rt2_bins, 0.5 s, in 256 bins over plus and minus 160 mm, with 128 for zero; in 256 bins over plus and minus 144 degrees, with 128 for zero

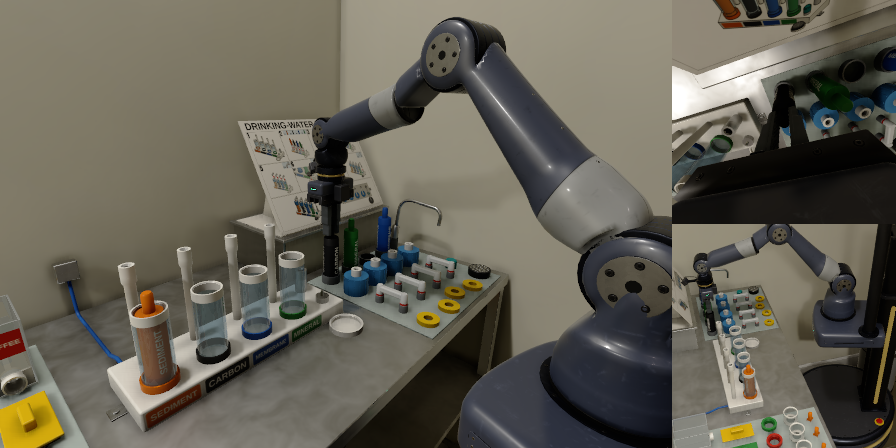R 639 82 137, 0 0 -100, 29 -96 0, 16. Base. Camera -82 498 418, 82 -49 -31, -51 -86 1

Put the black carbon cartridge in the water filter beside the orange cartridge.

0 128 129 142 128 128 128 255 128 128 128
